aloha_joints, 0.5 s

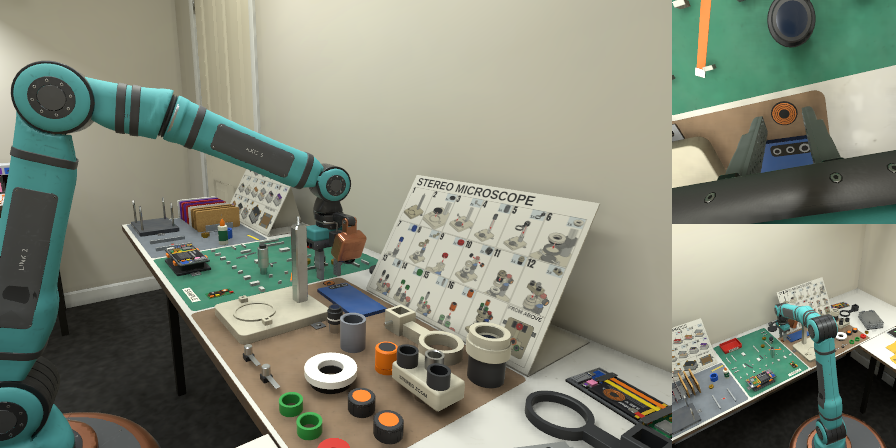R joints 55 11 103 0 66 79, 454 -550 809, 0 1 -100, 73 -69 -1, 38. Base. Camera -507 -795 1182, 94 22 -24, 23 -97 0
[0.953, 0.186, 1.802, 0.007, 1.157, 1.371, 0.35, 0.000, 0.000, 0.000]

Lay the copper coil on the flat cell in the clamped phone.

[0.953, 0.197, 1.826, 0.007, 1.121, 1.371, 0.35, 0.000, 0.000, 0.000]
